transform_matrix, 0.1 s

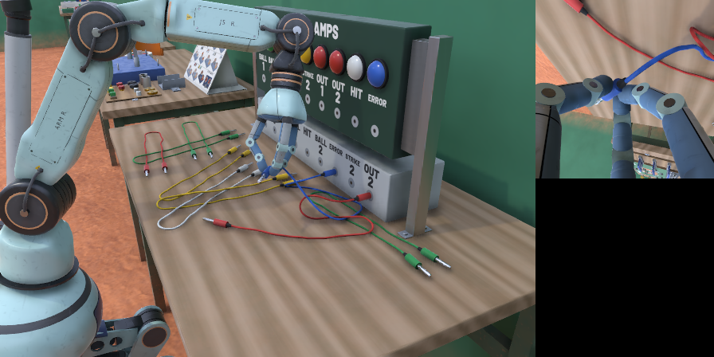R 425 -228 130, -31 -29 -91, 77 -64 -6, 4, tips 0 -21 145, 1 1 144, -7 1 149. Base. Camera 113 -923 473, 35 83 -43, 91 -41 -3
matrix: 0.560 0.768 -0.310 0.425 0.714 -0.638 -0.290 -0.228 -0.420 -0.059 -0.905 0.130; gripper: 0.004; thumb: 0.000 -0.021 0.145; index: 0.001 0.001 0.144; middle: -0.007 0.001 0.149
base: 0.000 0.000 0.000

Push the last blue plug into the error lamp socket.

matrix: 0.304 0.931 -0.201 0.435 0.854 -0.360 -0.375 -0.234 -0.422 -0.058 -0.905 0.141; gripper: 0.052; thumb: 0.000 0.013 0.123; index: -0.036 -0.021 0.098; middle: 0.039 -0.023 0.092
